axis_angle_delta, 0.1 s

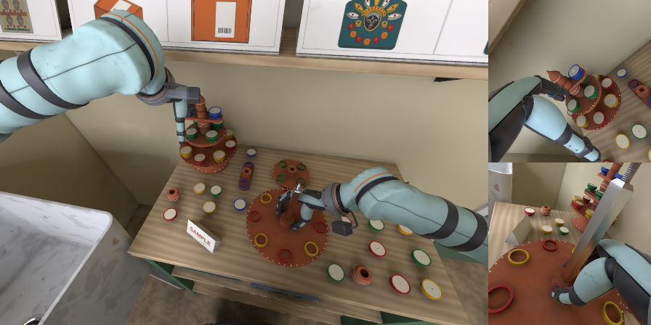R 403 -83 860, -26 32 -91, 77 64 0, 32, tips 13 18 104, 17 62 105, 3 62 105. L 532 154 1034, 0 0 -100, -100 0 0, 81, tips 13 10 103, 18 -89 104, 3 -90 105. Base. Camera 192 5 1290, 67 5 -74, 6 -100 -1

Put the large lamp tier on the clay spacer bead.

right position: 0.0 0.0 0.0; gripper: 3.9; thumb: 0.1 -0.6 0.0; index: 0.0 0.5 0.0; middle: 0.0 0.5 0.0
left position: 0.0 0.0 0.0
base: 0.0 0.0 0.0
